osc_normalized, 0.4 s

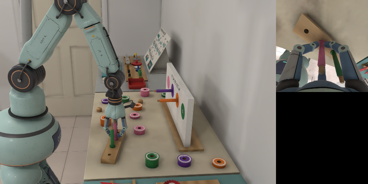R 352 -81 54, -1 1 -100, -1 -100 -1, 18, tips 0 -17 147, 14 8 147, -14 8 147. Base. Camera 349 -1236 729, 8 92 -38, 100 -8 1

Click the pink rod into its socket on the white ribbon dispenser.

[0.000, 0.000, 0.000, 0.000, 0.000, 0.000, 1.00, 0.000, 0.024, -0.010, -0.029, -0.017, -0.015, 0.027, -0.019, -0.014, 0.000, 0.000, 0.000]
